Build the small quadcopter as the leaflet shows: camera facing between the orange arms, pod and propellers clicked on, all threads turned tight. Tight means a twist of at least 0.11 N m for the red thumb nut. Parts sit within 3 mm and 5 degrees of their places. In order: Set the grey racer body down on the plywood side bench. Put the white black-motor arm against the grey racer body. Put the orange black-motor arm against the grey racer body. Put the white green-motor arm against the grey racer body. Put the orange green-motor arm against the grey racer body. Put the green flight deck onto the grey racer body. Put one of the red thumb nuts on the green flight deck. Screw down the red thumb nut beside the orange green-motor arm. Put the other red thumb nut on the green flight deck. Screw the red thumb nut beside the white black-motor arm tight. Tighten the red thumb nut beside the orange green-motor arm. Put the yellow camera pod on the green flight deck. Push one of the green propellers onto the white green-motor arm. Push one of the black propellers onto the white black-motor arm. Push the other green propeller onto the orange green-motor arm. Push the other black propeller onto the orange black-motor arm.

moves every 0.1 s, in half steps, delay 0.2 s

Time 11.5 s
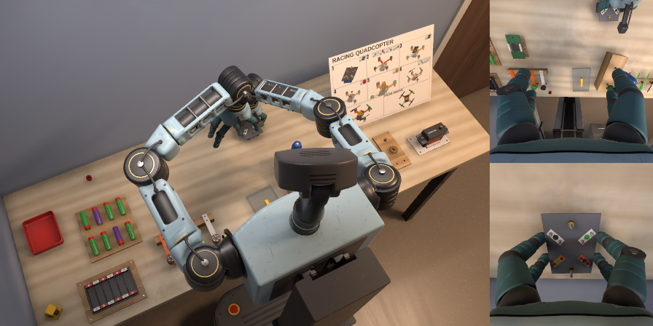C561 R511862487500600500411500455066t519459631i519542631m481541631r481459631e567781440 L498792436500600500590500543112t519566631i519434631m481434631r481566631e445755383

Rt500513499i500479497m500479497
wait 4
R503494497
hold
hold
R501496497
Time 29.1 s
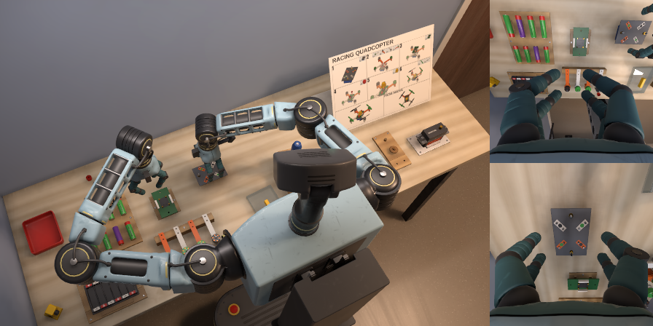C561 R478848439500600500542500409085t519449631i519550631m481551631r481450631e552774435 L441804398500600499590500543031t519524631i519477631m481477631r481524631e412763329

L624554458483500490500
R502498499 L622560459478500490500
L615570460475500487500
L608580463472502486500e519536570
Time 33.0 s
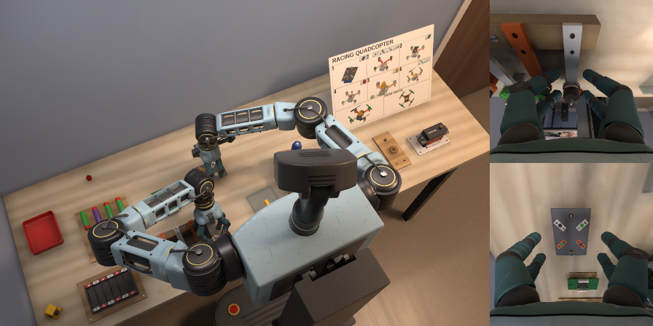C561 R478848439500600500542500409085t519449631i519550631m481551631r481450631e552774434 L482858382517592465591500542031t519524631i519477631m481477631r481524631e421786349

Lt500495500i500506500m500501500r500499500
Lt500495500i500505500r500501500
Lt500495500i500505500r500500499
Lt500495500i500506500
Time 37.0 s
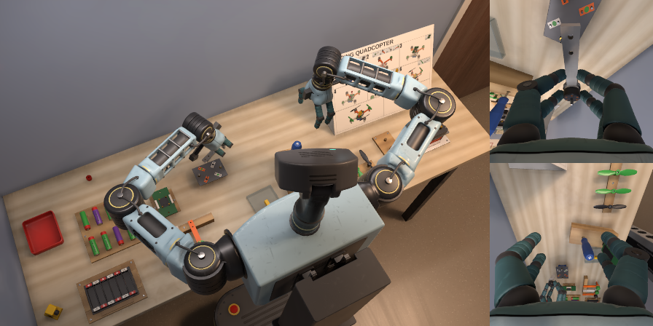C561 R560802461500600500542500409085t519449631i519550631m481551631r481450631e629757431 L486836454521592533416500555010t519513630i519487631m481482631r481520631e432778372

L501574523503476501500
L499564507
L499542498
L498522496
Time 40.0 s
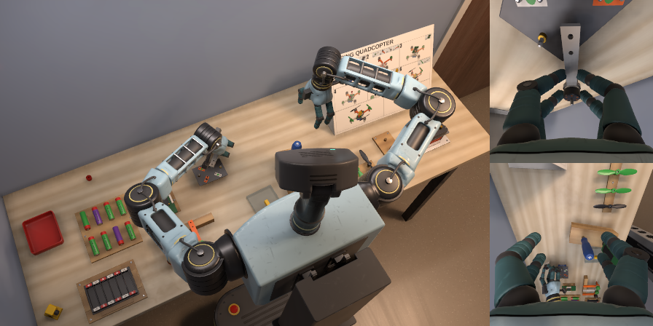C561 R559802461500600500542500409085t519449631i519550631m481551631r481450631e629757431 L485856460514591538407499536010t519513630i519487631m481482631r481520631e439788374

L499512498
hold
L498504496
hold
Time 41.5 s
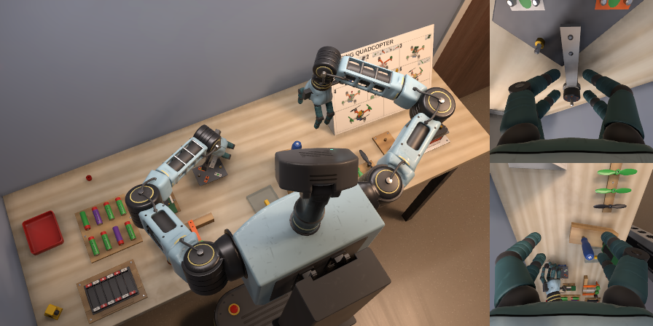C561 R559802461500600500542500409085t519449631i519550631m481551631r481450631e629757431 L485858460515591538407500536032t519524630i519476631m481475631r481525631e440789374

L499478498t500500501
L498454496500502500500
L498426494e481462502
L496412486500508500500
L485416461500526500500
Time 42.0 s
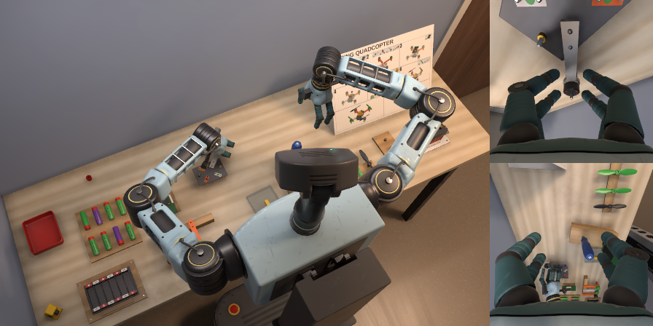C561 R559802461500600500542500409085t519449631i519550631m481551631r481450631e629757431 L485853460515591538407500537032t519524631i519476631m481475631r481525631e438786374

L475430430498548501500
L464450406498566501500
L459466394497576499500
L457476390499580498500
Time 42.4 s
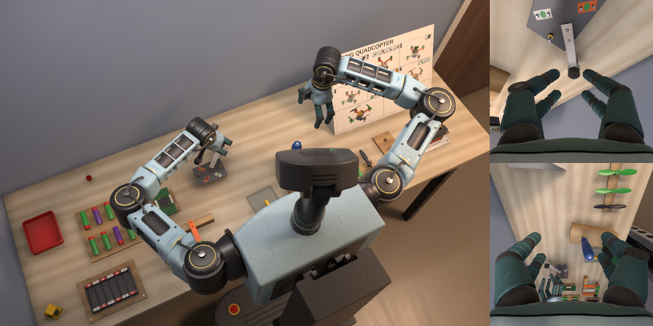C561 R560802461500600500542500409085t519449631i519550631m481551631r481450631e629757431 L482840451522591534417499556032t519524631i519476631m481476631r481524631e429780368

L458482387499582498500
L458488387498582501500
R501498497 L458490387498582501500
L458494387498582501500
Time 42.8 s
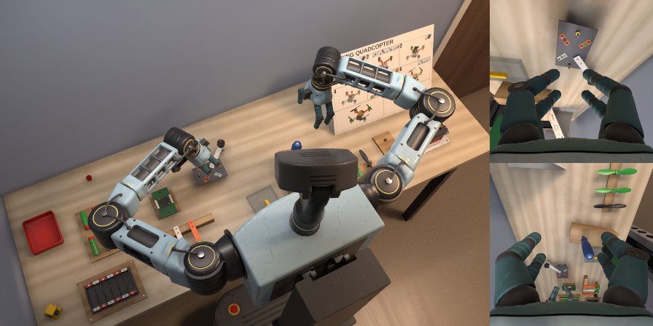C561 R559802461500600500542500409085t519449631i519550631m481551631r481450631e629757431 L475836430536592519455499589032t519524631i519476631m481476631r481524631e420778354

L458496387497582499500
L460498386497582499500
L460500386498582501500
L460504386498582501500
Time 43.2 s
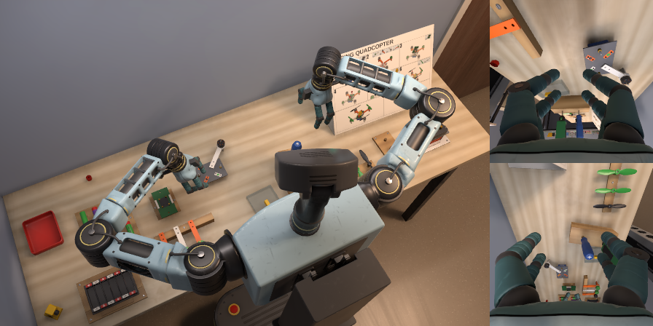C561 R559802461500600500542500409085t519449631i519550631m481551631r481450631e629757431 L468836414540592503494499600032t519524631i519476631m481476631r481524631e416776342

L460506386498582501500
L461508388498582501500
L461512388498582501500
L463516388498582501500
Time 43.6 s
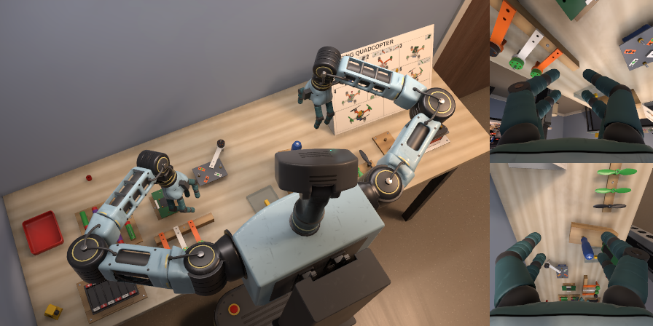C561 R559802461500600500542500409085t519449631i519550631m481551631r481450631e629757431 L461837393535592483545499589032t519524631i519476631m481476631r481524631e414775333

L463520388498580501500
L465528391498578501500
L466536399498572501500
L473546422498556501500
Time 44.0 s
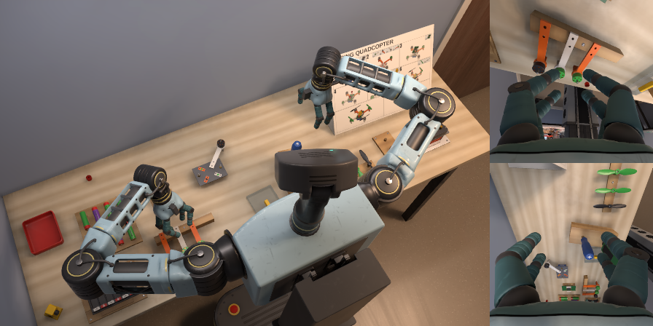C561 R559802461500600500542500409085t519449631i519550631m481551631r481450631e629757431 L454840374524592470580500561032t519524631i519476631m481476631r481524631e413773323

L484548448498538501500
L493536473
Le499496503
L500506496500502500500
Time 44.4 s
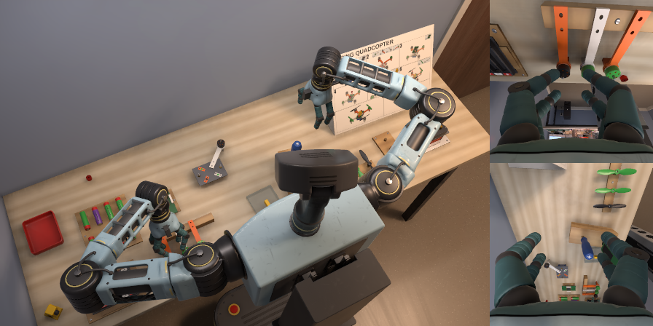C561 R559802461500600500542500409085t519449631i519550631m481551631r481450631e629757431 L451847366517592465590500543032t519524631i519476631m481476631r481524631e413774318

hold
hold
hold
L493506499
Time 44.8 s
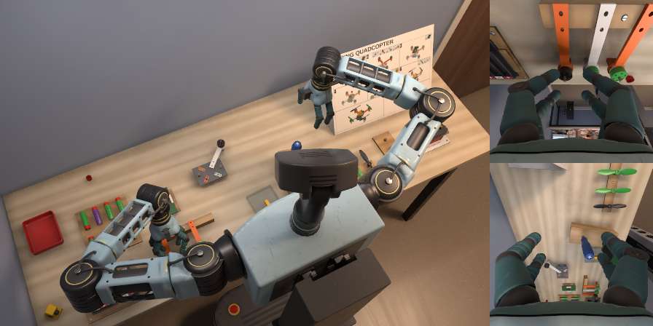C561 R559802461500600500542500409085t519449631i519550631m481551631r481450631e629757431 L451848366516592464591500542032t519524631i519476631m481476631r481524631e413773319

L487512499
L482516499
L484518498
L488530498
L495540498
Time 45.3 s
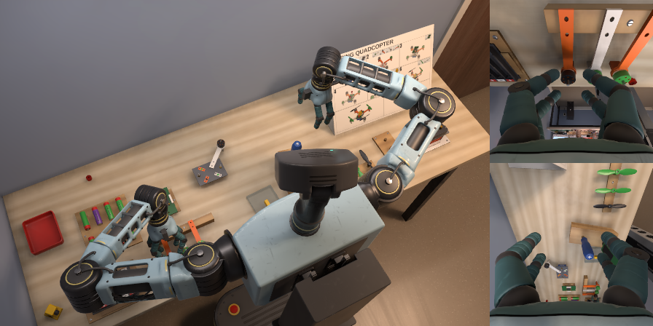C561 R559802461500600500542500409085t519449631i519550631m481551631r481450631e629757431 L449850366516592464591500542032t519524631i519476631m481476631r481524631e413773318

L499542498
L501534497
L499520498
hold
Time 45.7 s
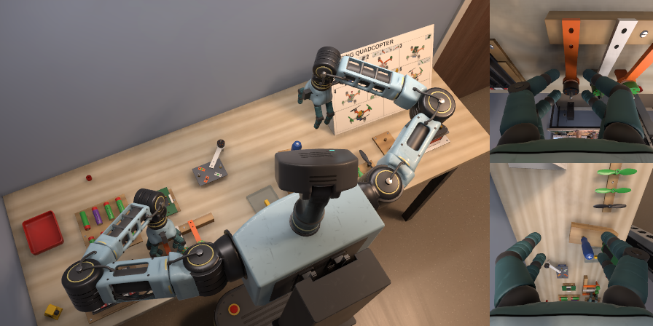C561 R559802461500600500542500409085t519449631i519550631m481551631r481450631e629757431 L448857366516592464591500542032t519524631i519476631m481476631r481524631e414776320

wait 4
L502500499
L504500498
hold
hold
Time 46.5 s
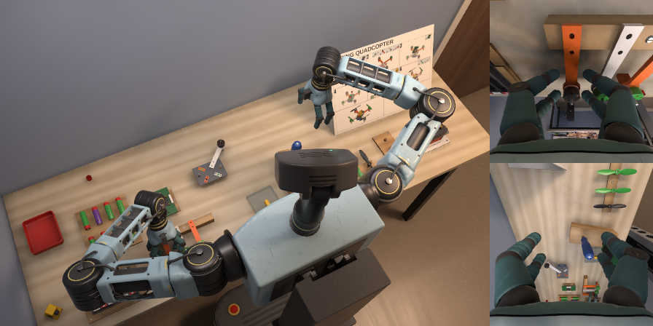C561 R559802461500600500542500409085t519449631i519550631m481551631r481450631e629757431 L448858366516592464591500542032t519524631i519476631m481476631r481524631e414776320

hold
Lt500494500i500505500m500506500r500496500
hold
Lt500494500r500496500
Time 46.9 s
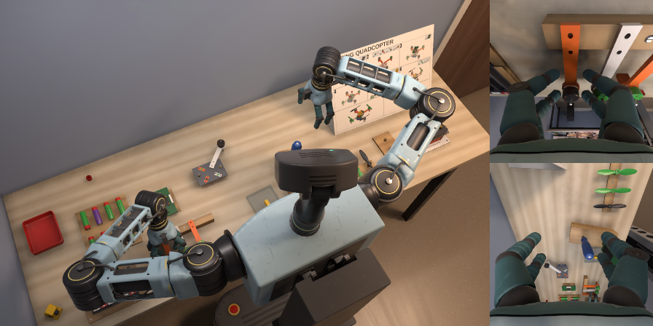C561 R559802461500600500542500409085t519449631i519550631m481551631r481450631e629757431 L448858366516592464591500542031t519523631i519476631m481476631r481524631e414776320

Lt500494500i500505500m500506500r500496500
Lt500494499i500505500m500501499r500501500
Lt500494499
Lt500494500i500505500m500500499
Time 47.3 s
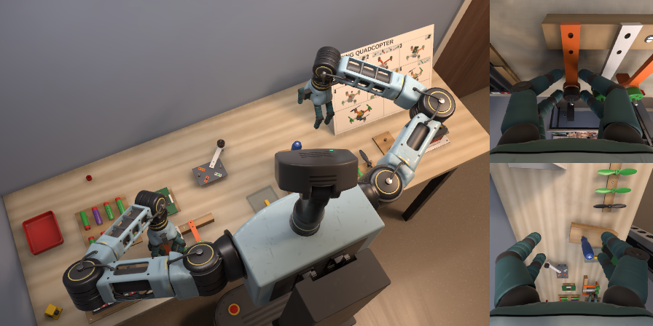C561 R559802461500600500542500409085t519449631i519550631m481551631r481450631e629757431 L448858366516592464591500542018t519516632i519481631m481480632r481522631e414776320

Lt500499500i500501500m500502500r500498500
Lt500496498i500509497m500510498r500491498
Lt500491495i500516493m500517494r500483495
Lt500488494i500521491m500521492r500480493
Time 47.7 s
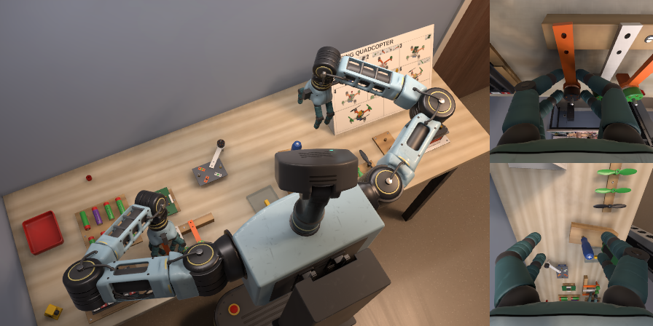C561 R559802461500600500542500409085t519449631i519550631m481551631r481450631e629757431 L448858366516592464591500542014t519513632i519483632m481480631r481522631e414776320

Li500519492
Lm500519492
hold
Lr500481492
hold
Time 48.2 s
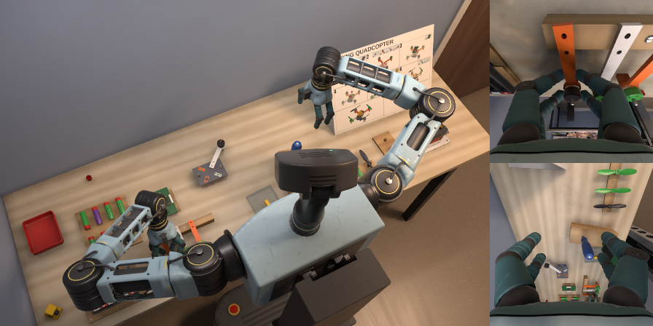C561 R559802461500600500542500409085t519449631i519550631m481551631r481450631e629757431 L448858366516592464591500542011t519512630i519485631m481482631r481521631e414776320

hold
L500482500
L500462500
L500436500
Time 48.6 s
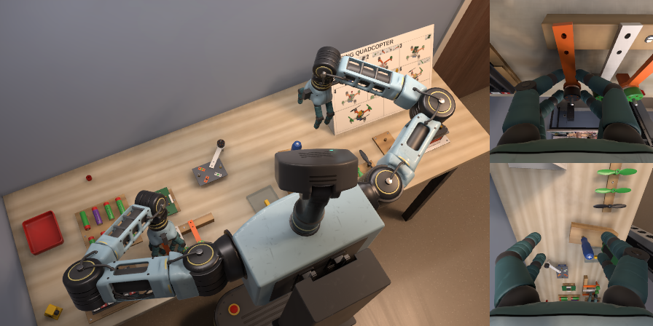C561 R559802461500600500542500409085t519449631i519550631m481551631r481450631e629757431 L448858366516592464591500542011t519512630i519485631m481482631r481520631e414776320

L502418499
L504408505500502500500
L509406516500508500500
L520418546499522498500
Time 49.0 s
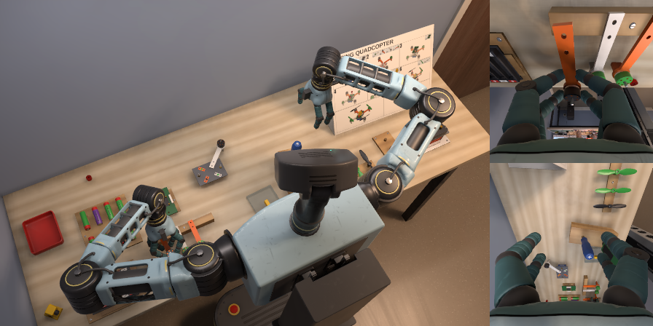C561 R559802461500600500542500409085t519449631i519550631m481551631r481450631e629757431 L448844366516592465591500541011t519512630i519485631m481482631r481520631e413772317

L532436575497538499500
L543456601497550499500
L550470611498554501500
L553484614498556501500e533508653
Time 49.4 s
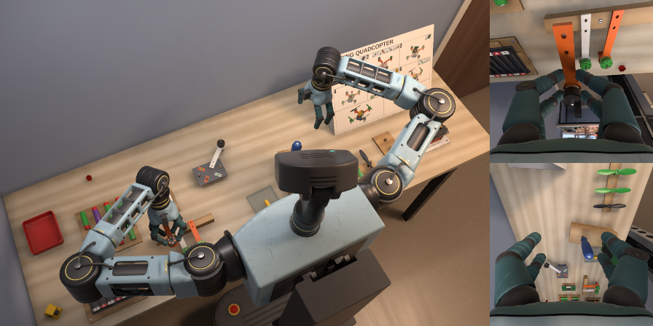C561 R559801461500600500542500409085t519449631i519550631m481551631r481450631e629757431 L452834377510592462597500525011t519512630i519485631m481482631r481520631e413773330

L553492614500556500500e546496650
L552502613500558500500e559488644
L552510613500558500500e567476632
L550522611500556500500e579478623
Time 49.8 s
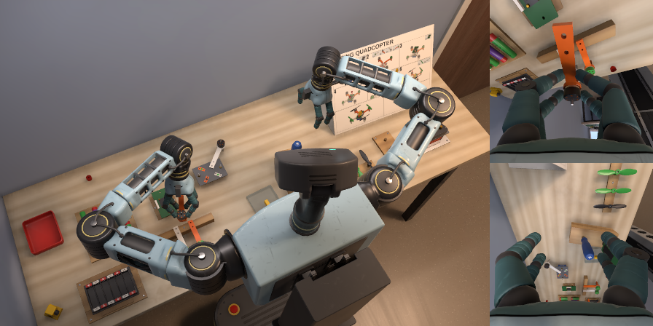C561 R559802461500600500542500409085t519449631i519550631m481551631r481450631e629757431 L461832396497591459600500493011t519512630i519485631m481482631r481520631e420773355

L545536607502552499500e582488606
L534556581502542499500e572512578
L523574553503528501500
L510576524
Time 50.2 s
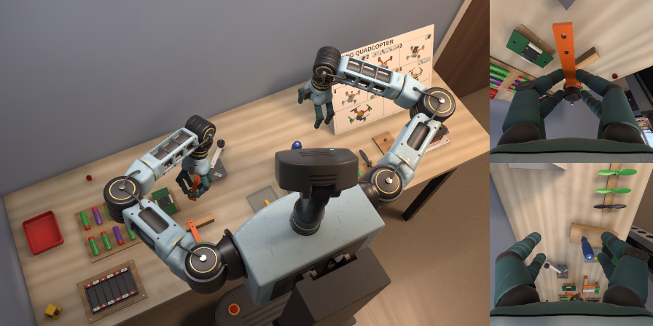C561 R560802461500600500542500409085t519449631i519550631m481551631r481450631e629757431 L469839415484591461592499461011t519512630i519485631m481482631r481520631e433771374

L501566508504506500500t500490496i500519491r500481493
L497544499
hold
hold
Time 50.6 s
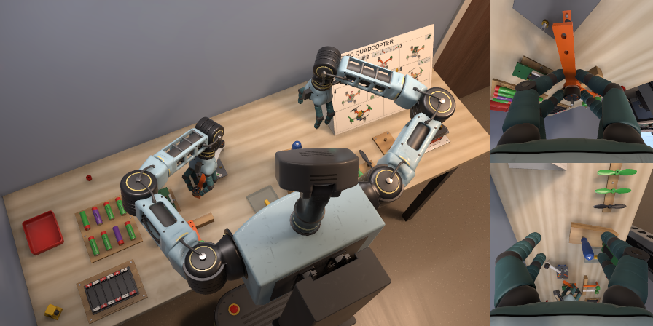C561 R559802461500600500542500409085t519449631i519550631m481551631r481450631e629757431 L470849417482591462590500457011t519512630i519485631m481482631r481520631e438776377

hold
hold
hold
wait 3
L498498496
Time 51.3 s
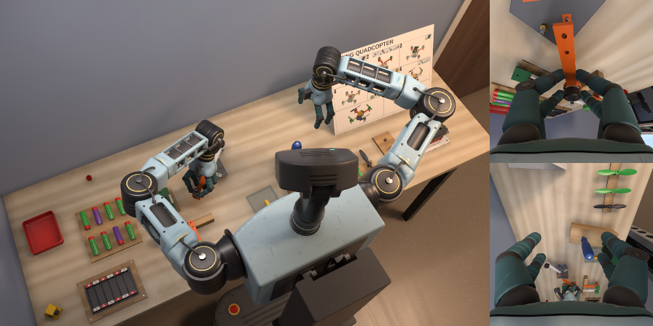C561 R560802461500600500542500409085t519449631i519550631m481551631r481450631e629757431 L469849417482591463590500457011t519512630i519485631m481482631r481520631e438777377

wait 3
L499512498
L499526498
L501536497
L500536496
hold
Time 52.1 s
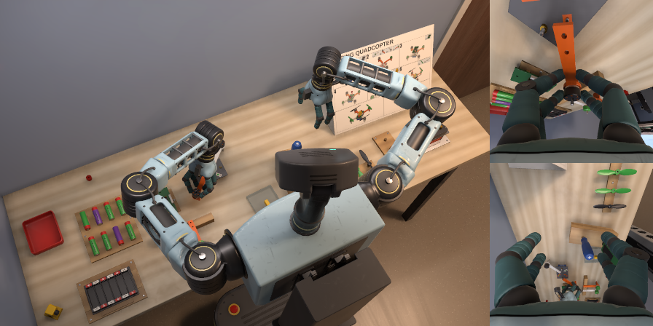C561 R560802461500600500542500409085t519449631i519550631m481551631r481450631e629757431 L469852417482591463590500457011t519512630i519485631m481482631r481520631e438778377

L498512496
hold
hold
hold
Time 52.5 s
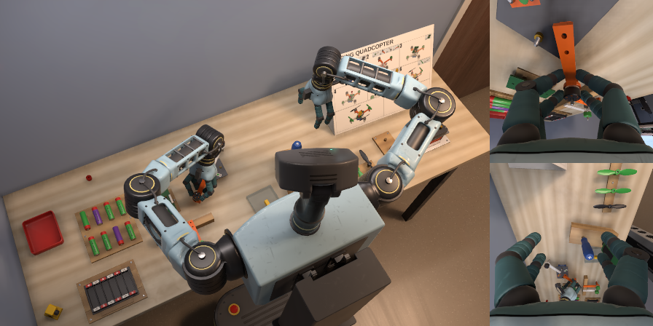C561 R560802461500600500542500409085t519449631i519550631m481551631r481450631e629757431 L469856417482591463590500457011t519512630i519485631m481482631r481520631e439780377

L502500499
L504502498
L504504498
L501508497
L499510498
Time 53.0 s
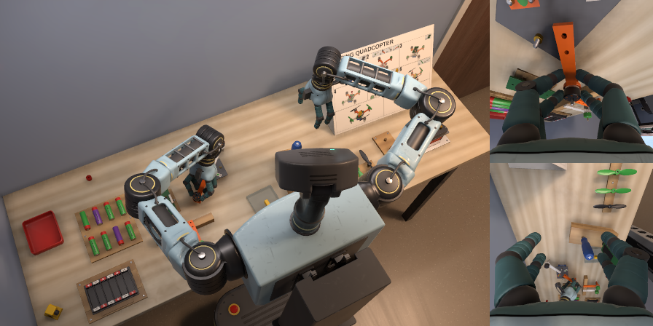C561 R560802461500600500542500409085t519449631i519550631m481551631r481450631e629757431 L470856417482591463590500457011t519512630i519485631m481482631r481520631e439780378

L499512498
hold
hold
hold
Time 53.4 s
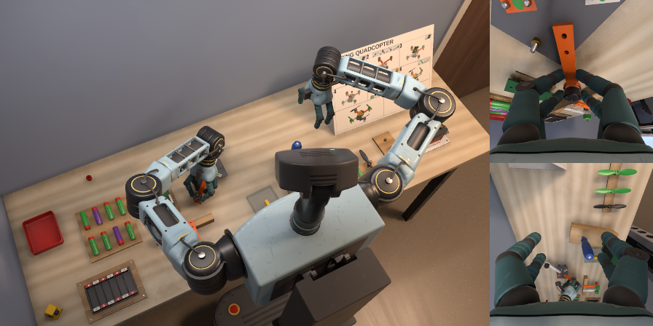C561 R560802461500600500542500409085t519449631i519550631m481551631r481450631e629757431 L470858417482591463590500457010t519512630i519485631m481482631r481521631e440781378

Lt500495498i500510496m500510497r500490497
Lt500501500i500501500m500501500r500501500
Lt500502500i500498500m500498500r500502500
Lt500504500i500496500m500496500r500504500
Lt500510500i500492500m500492500r500507500
Lt500511500i500492500m500492500r500507500
Lt500508500i500495500m500497500r500502500
